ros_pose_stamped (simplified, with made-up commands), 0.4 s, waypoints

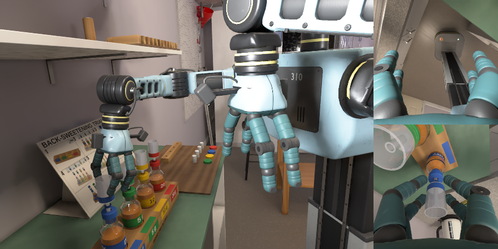R 566 -28 220, 17 12 -98, -55 83 0, 24, tips 18 -20 131, 19 20 131, -19 22 131, -19 -22 132. L 331 202 330, 0 0 -100, 0 -100 0, 112, tips 19 66 131, 19 -66 131, -19 -66 131, -19 66 131. Base. Camera 517 514 485, -24 -94 -25, -96 26 -6
right_pose: {position: {x: 0.5658, y: -0.0278, z: 0.2205}, orientation: {x: -0.287, y: 0.952, z: 0.031, w: 0.101}}
right_gripper: {position: 0.0236}
right_thumb: {thumb_x: 0.0185, thumb_y: -0.0202, thumb_z: 0.1312}
right_index: {index_x: 0.0186, index_y: 0.0196, index_z: 0.1312}
right_middle: {middle_x: -0.0186, middle_y: 0.0222, middle_z: 0.1315}
right_ring: {ring_x: -0.0186, ring_y: -0.0222, ring_z: 0.1316}
left_pose: {position: {x: 0.3309, y: 0.2018, z: 0.3303}, orientation: {x: 1.000, y: 0.000, z: -0.001, w: 0.000}}
left_gripper: {position: 0.1117}
left_thumb: {thumb_x: 0.0186, thumb_y: 0.0661, thumb_z: 0.1310}
left_index: {index_x: 0.0186, index_y: -0.0661, index_z: 0.1310}
left_middle: {middle_x: -0.0186, middle_y: -0.0661, middle_z: 0.1310}
left_ring: {ring_x: -0.0186, ring_y: 0.0661, ring_z: 0.1310}
base: {forward: 0.0000, left: 0.0000, turn_left: 0.000}

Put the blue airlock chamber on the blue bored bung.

right_pose: {position: {x: 0.5661, y: -0.0277, z: 0.2115}, orientation: {x: -0.286, y: 0.952, z: 0.031, w: 0.101}}
right_gripper: {position: 0.0234}
right_thumb: {thumb_x: 0.0184, thumb_y: -0.0201, thumb_z: 0.1312}
right_index: {index_x: 0.0186, index_y: 0.0192, index_z: 0.1312}
right_middle: {middle_x: -0.0186, middle_y: -0.0159, middle_z: 0.1115}
right_ring: {ring_x: -0.0186, ring_y: 0.0158, ring_z: 0.1121}
left_pose: {position: {x: 0.3310, y: 0.2019, z: 0.3302}, orientation: {x: 1.000, y: 0.000, z: 0.000, w: 0.000}}
